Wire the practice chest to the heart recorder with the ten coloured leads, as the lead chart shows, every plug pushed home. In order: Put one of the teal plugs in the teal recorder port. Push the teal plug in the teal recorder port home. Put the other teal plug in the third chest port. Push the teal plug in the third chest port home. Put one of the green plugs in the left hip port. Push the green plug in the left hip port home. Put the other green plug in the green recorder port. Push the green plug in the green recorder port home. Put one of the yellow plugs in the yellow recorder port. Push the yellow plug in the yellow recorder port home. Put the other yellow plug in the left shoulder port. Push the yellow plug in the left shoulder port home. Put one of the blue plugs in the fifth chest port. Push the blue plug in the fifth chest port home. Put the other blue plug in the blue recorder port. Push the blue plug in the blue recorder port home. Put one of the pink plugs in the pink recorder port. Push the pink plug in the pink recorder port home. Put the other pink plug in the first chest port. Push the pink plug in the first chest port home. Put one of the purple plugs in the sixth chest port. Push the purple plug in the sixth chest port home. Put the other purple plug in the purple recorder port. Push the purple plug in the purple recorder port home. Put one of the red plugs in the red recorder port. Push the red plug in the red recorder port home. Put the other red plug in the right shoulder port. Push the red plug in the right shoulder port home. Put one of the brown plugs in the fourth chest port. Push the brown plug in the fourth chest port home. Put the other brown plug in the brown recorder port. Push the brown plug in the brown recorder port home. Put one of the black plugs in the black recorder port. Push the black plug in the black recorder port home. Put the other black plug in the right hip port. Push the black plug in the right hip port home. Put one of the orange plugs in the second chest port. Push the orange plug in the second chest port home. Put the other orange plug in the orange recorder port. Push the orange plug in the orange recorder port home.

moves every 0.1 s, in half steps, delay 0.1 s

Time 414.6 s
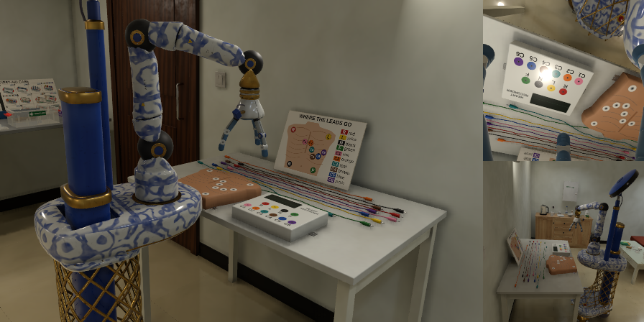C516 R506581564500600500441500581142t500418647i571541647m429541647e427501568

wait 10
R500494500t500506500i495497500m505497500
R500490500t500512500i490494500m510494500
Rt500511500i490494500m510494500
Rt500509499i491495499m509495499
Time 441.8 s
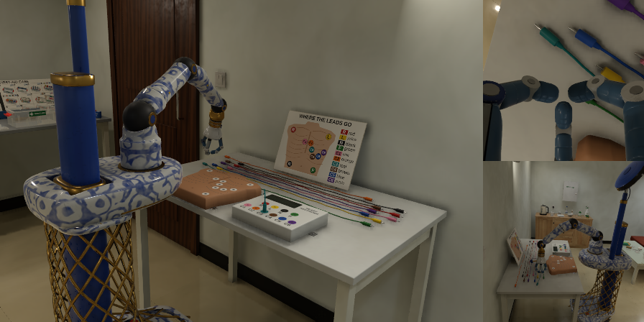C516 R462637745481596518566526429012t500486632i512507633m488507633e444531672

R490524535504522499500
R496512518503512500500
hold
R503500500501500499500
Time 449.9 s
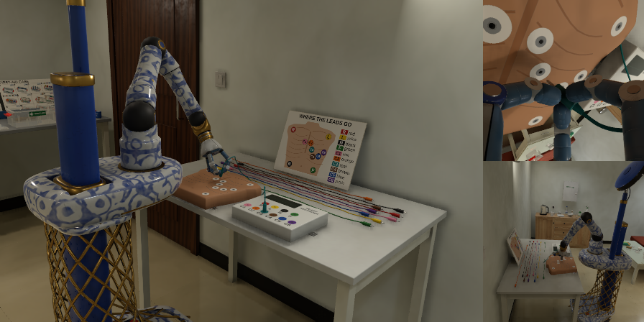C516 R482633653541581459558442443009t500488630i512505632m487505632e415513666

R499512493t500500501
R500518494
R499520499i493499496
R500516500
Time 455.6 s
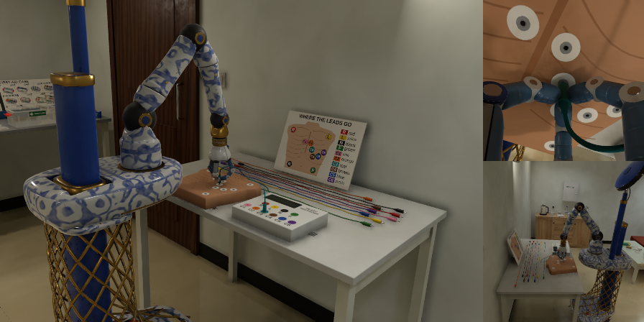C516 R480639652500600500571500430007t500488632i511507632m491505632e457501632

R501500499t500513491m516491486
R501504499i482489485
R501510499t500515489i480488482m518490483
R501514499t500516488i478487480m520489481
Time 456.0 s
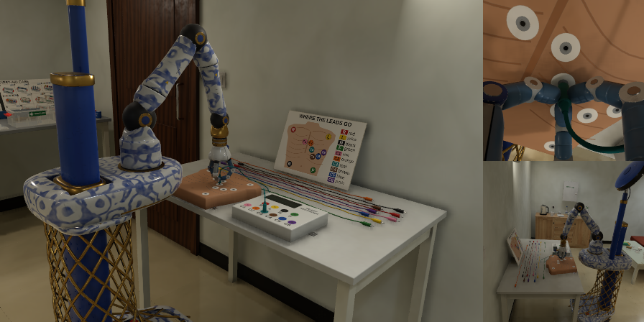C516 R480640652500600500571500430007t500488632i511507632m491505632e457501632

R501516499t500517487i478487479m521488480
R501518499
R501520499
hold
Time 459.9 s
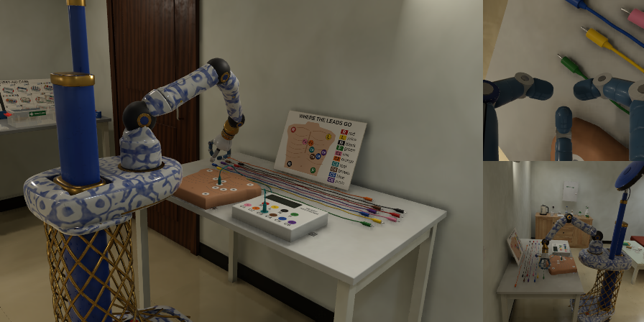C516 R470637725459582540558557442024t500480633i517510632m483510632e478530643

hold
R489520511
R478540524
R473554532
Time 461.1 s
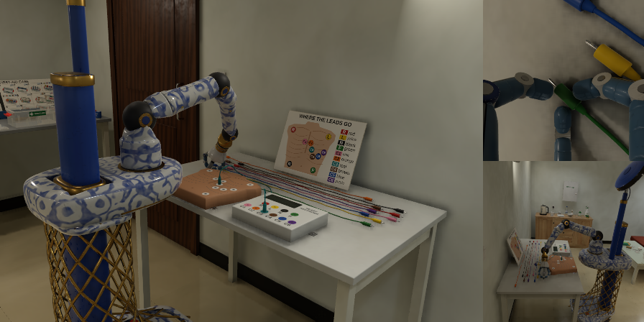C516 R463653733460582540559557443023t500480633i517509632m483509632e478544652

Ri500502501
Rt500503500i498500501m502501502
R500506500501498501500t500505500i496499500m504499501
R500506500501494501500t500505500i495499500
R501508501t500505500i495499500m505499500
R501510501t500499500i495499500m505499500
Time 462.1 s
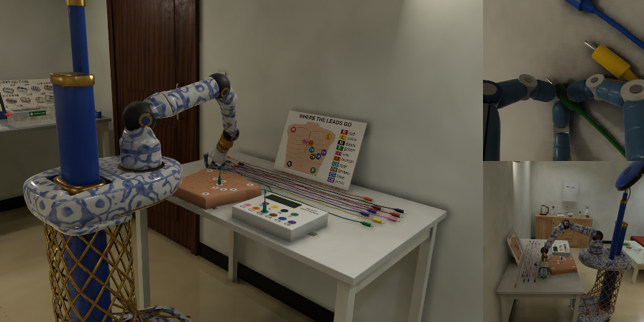C516 R464654733458582540560557444013t500483632i513505632m488504632e478545652

R499466499i495499498
R500444497t500502499i495498497m505499497
R500422494i495498497
R500406494e483434474
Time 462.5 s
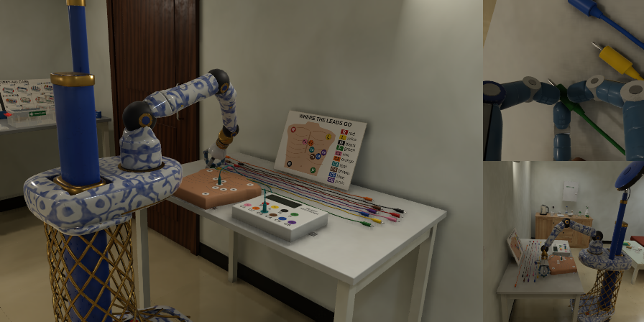C516 R464649733458582540560558444011t500487631i512506632m488505632e477539651

R500402494e482434473
R500408494e479440476
R500424497e480454480
R500444497
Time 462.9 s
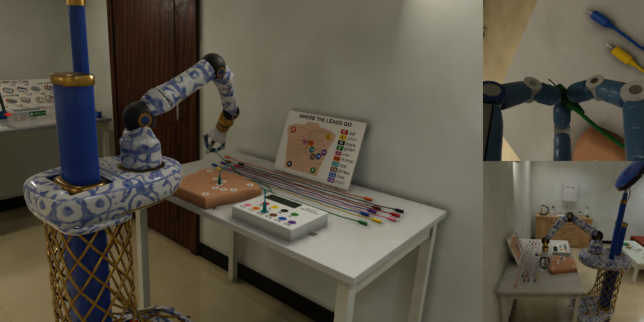C516 R464627731459582540560557444010t500488630i512506632m488505632e473525645

R499470499i494499497
hold
R500500500
Rt500500501m506499497
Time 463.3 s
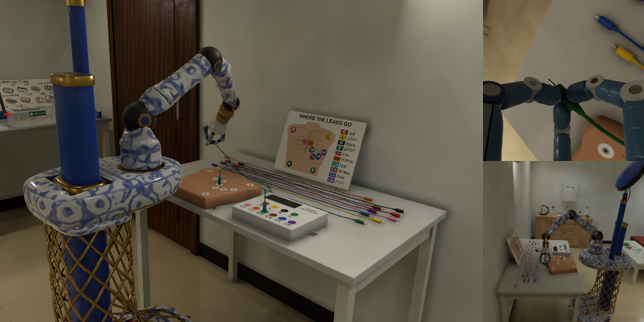C516 R464619731458582540560558444010t500488630i512506632m488505632e471520643

hold
hold
B500496500
B499489500
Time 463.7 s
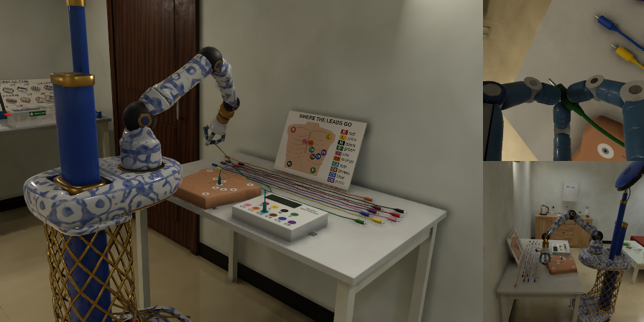C516 R464619731458582540560558444010t500488631i512506632m488505632e471520643

B498480500
B498472500
R501498499 B497465500
B496459499
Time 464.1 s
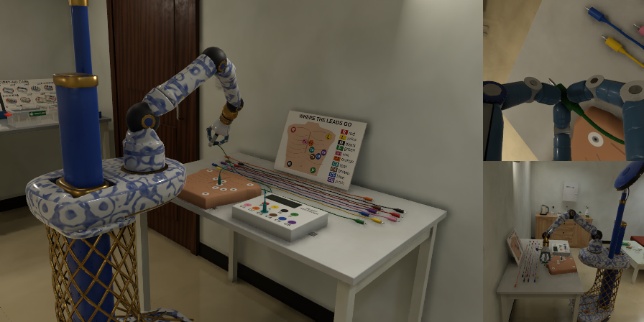C516 R469619725458582540560558444010t500488631i512506632m488505632e476520637

B496453499
B496448500
B496445500
B495443500
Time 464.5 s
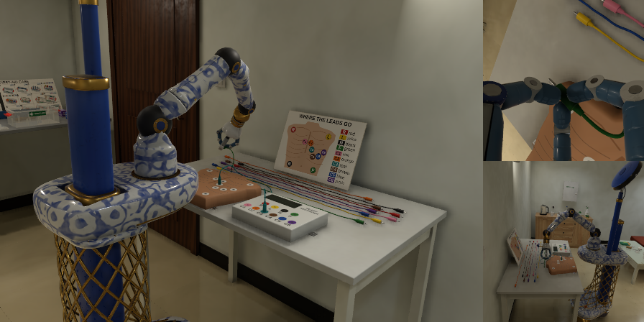C516 R482619710458582540560558444010t500488631i512506632m488505632e489520622

B495442499
B495443499
B496445500
B496448500
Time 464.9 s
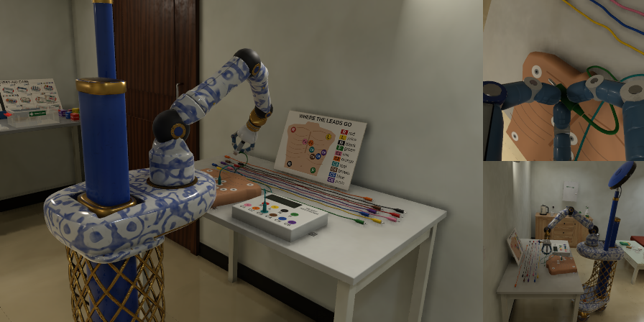C516 R499619690458582540560558444010t500488631i512506632m488505632e506520603

B496452499
B496457499
B497463500
B498471500
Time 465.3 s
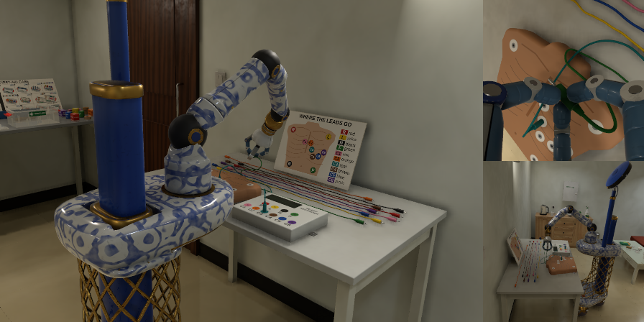C516 R513619674458582540560558444010t500488631i512506632m488505632e520520587

B498479500
B499487500
Ri494500497
hold
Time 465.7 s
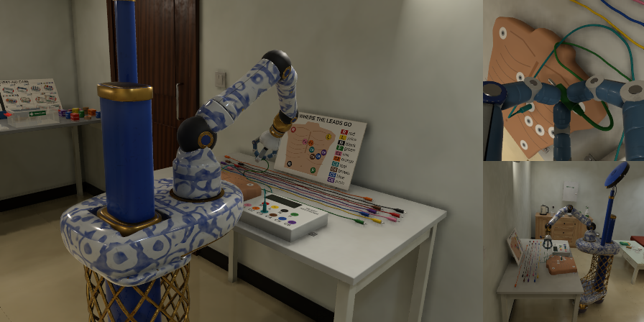C516 R519619667458582540560558444010t500488631i512506632m488505632e526520579

hold
hold
hold
hold
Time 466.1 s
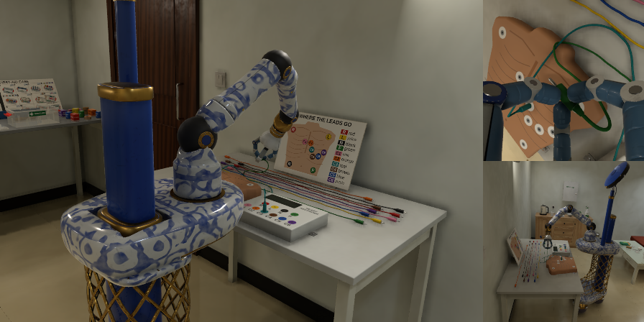C516 R520619667458582540560558444010t500488631i512506632m488505632e526520579

hold
hold
hold
R480498486492500491500
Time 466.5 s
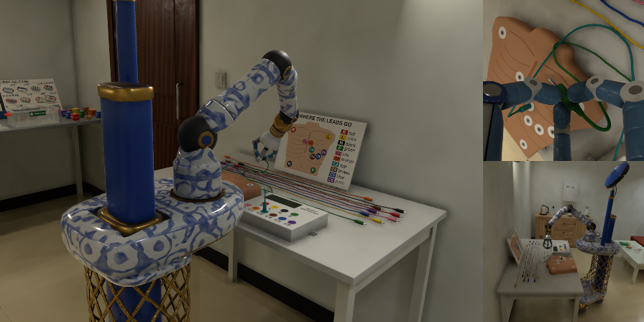C516 R520619667458582540560558444010t500488631i512506632m488505632e526520579

R461498469482500481500
R445496458476502476500
R440496456473502473500
R437496453472500471500i494499496m507500496
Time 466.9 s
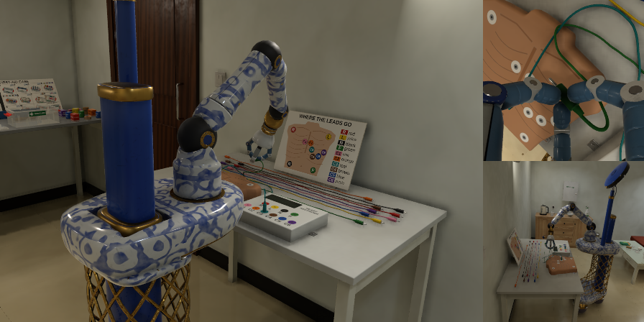C516 R512620661468590531565545438010t500488631i512506632m488505632e516512581

R437496453471500470500
R438498451471500470500
R438498451471502470500
R437498453471502470500
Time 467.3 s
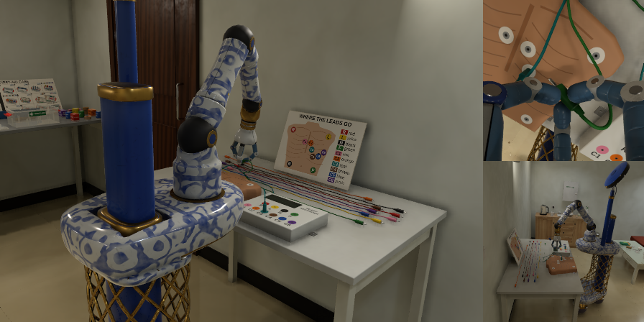C516 R500620650488599512571517432010t500488631i512507632m488506632e495502585

R437498453471500470500
R437498453471500470500
R437500453471502470500
R437502453471502470500
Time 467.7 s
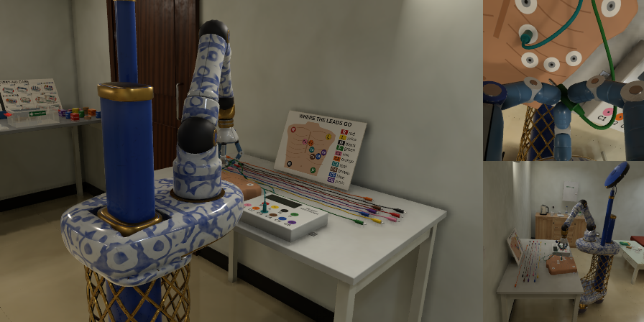C516 R487619639509599491571488431010t500488631i512507632m488506632e476499587

R438504454471500470500e442518524
R444518457472500471500
R451536464472500471500
R462552473475502474500
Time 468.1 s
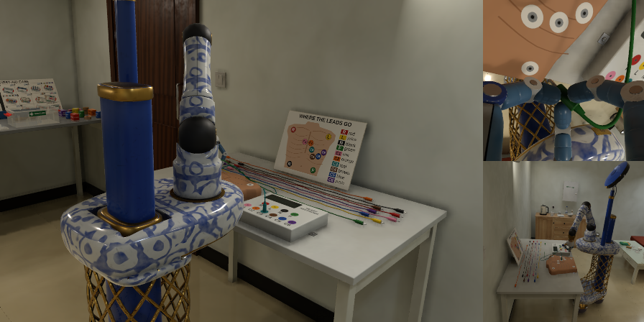C516 R476620630527593474566462435010t500488631i512506632m488506632e463503592

R473562481480502480500
R487558490489500491500e463554536
R496544496i494499497m506499497e470534518
R499522499500500500500
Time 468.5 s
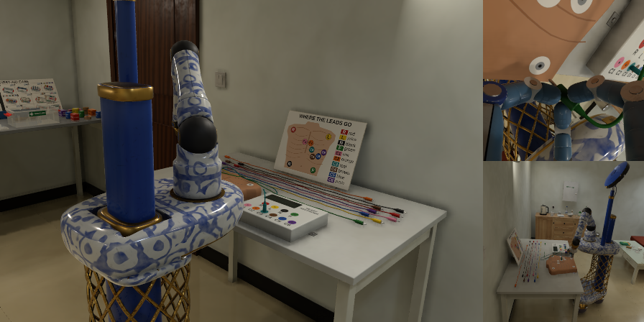C516 R469633624542581459558441443010t500488631i512506632m488506632e452516603

R500506500
Rt500500499
R501500499
hold
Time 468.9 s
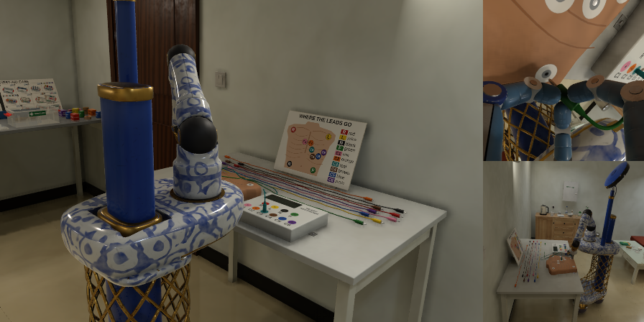C516 R469636624542581458557441443010t500488631i512506632m488506632e450518604

R501504501i495498497m505498497
R503510500
R501512499i495498497
R500510497e487506501
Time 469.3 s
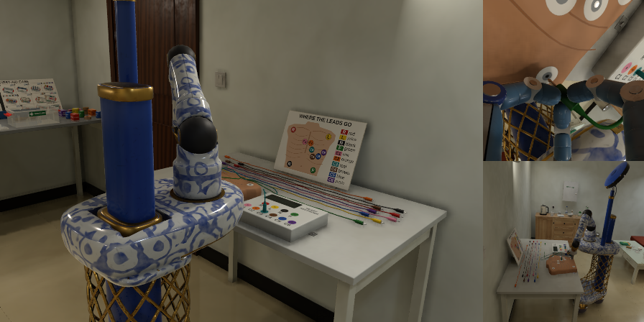C516 R469637624542581458557441443010t500488630i512506632m488505632e450519604

R500508494e483502497
R502506490e486502497
R501504493
R501502499
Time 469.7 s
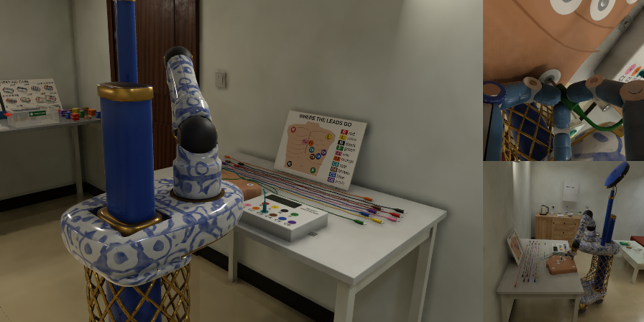C516 R470639622542581458557441443010t500488630i512506632m488505632e448520604

R500502500t500500501
hold
hold
hold
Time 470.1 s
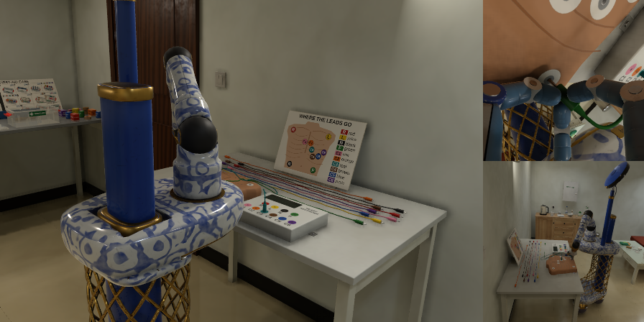C516 R470639622542581458557441443010t500488630i512506632m488505632e447520604

hold
hold
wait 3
R499500504507500507500
R496500507517500514500t500502500i491496494m509497494
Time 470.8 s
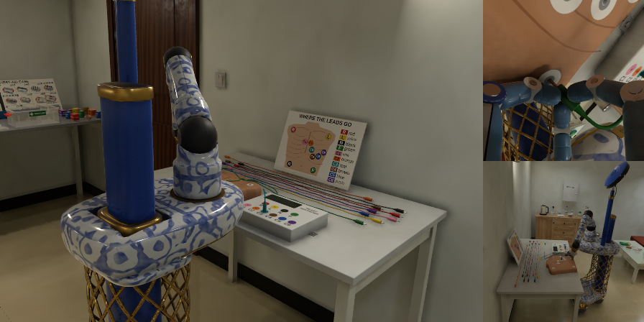C516 R470639622542581459557441443010t500488630i512506632m488505632e447520604

R494500508520500517500t500505497i488494491m512495491
R494500508517500517500t500505497
R496504507511500511500
R499508504
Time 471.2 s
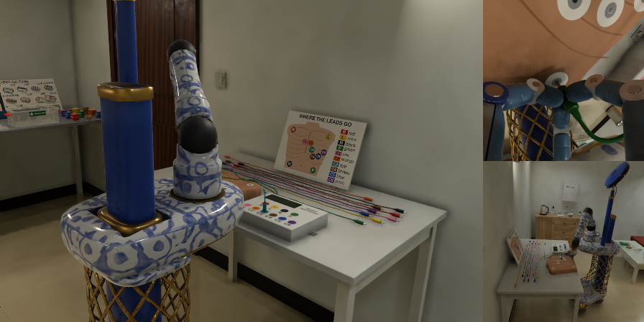C516 R468639624533589468563454437007t500491629i512505632m488504632e451514601

R499510501
R500510500
hold
hold
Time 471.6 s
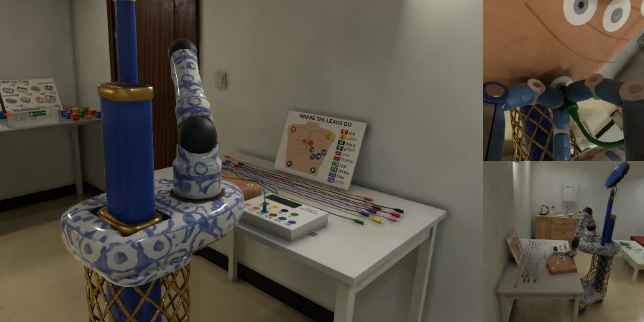C516 R468641625530591471564458436007t500492628i513504632m488504631e452514601

hold
Ri487496492
Rt500501500
hold
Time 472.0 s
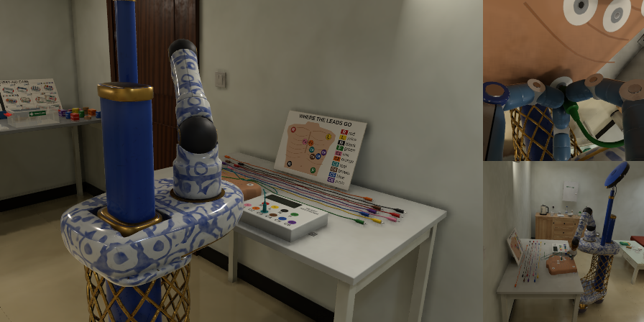C516 R468641625530591471564458436007t500492628i513504632m488504631e452514601

Rt500504498i483495488m516494488
R500502500t500509494i478492481m521491481
R500500500t500506497i484494489m515494489
Rt500501499i496498498m504498498
Rt500499500i501500500m499500500
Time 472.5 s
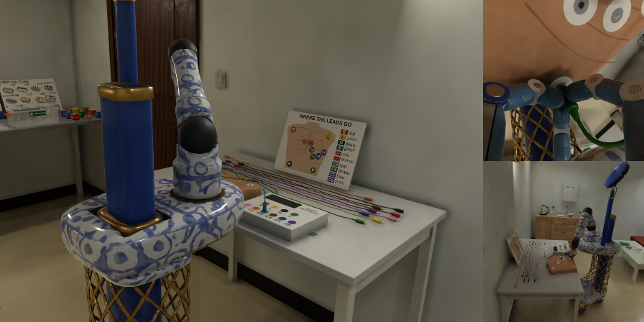C516 R468641625530591471564458436007t500492628i513504632m488505632e452514601

Rt500498500m499501500
Rt500497500i502501500m498501500
Rt500496500i503502500m497502500
hold
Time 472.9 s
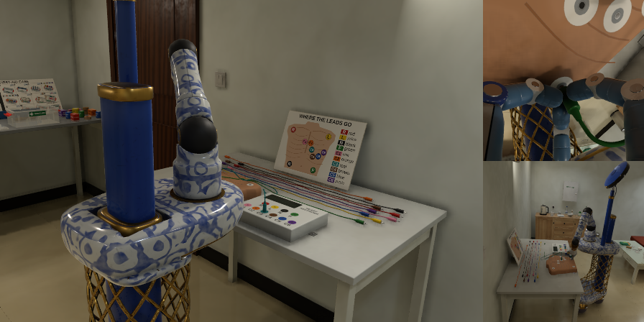C516 R468641625530591471564458436011t500490628i514505632m486505632e452514601

Rt500497501i501502500m499502500
Rt500496503i500502501
Ri500502501m500502501
R501498499503500503500t500497503
R503496497513500513500t500498502i500501500
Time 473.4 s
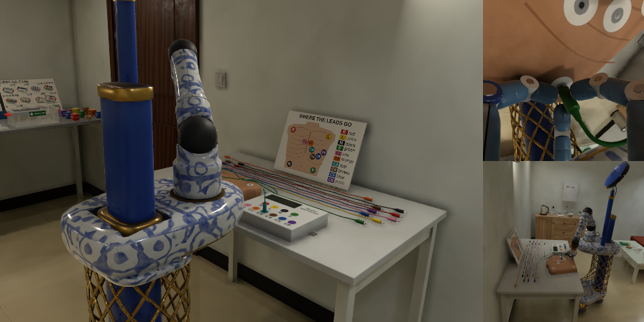C516 R468641625530591471564458436017t500485631i516507633m485507632e452514601

R504496496522500523500i500501500m500501500
R504496493527500527500
R506496494528500529500
R506496494527500530500
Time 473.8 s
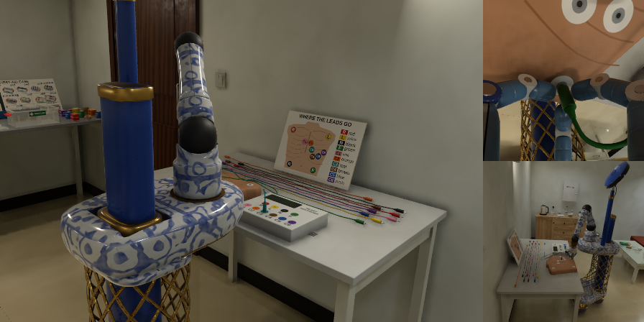C516 R468640624517597484569477431019t500483633i516508633m485509632e459508596

R506496494522498526500
R503498497514500514500
hold
hold
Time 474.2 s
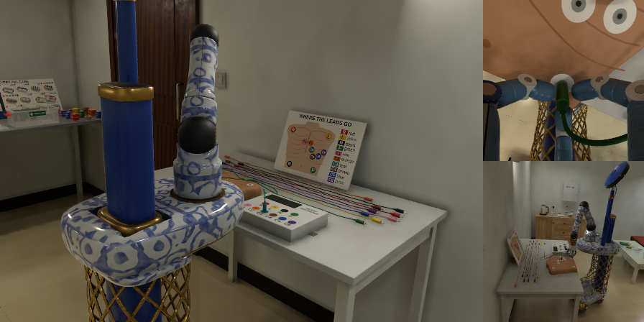C516 R469640624501600500571500430019t500483633i516509633m485509632e470502591

Rt500504500i496498500m503498500
Rt500505500i495498500m504498500
Rt500505500i495498500m504498500
Rt500504500i495498500m504498500
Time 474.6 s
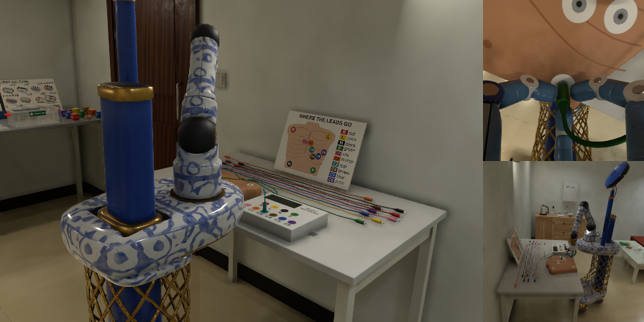C516 R468640624500600500571500429014t500486633i513507633m487508633e471502591

Rt500499500i500500499m504498500
Rt500501499i498499498m501499499
Rt500508495i489493492m509495493
Rt500514490i482489485m515491486
